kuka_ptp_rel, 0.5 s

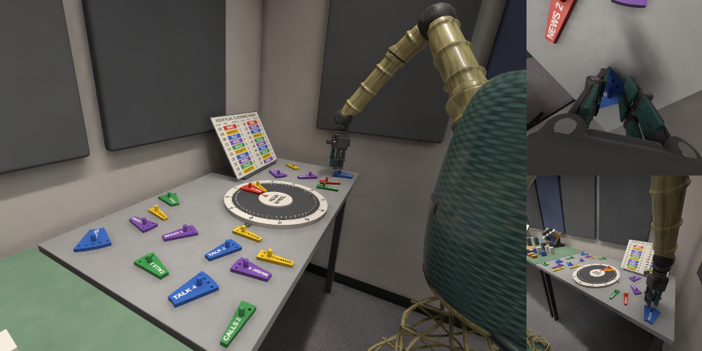R joints 163 40 -34 112 -36 -35 -52, 497 -668 49, 0 1 -100, 58 -81 -1, 28. Torso joints 559. Camera 353 644 417, 36 -87 -33, -92 -40 5

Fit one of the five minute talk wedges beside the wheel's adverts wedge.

PTP_REL {A1 -0.01, A2 0.67, A3 -0.71, A4 -0.17, A5 -0.33, A6 0.41, A7 -0.51}
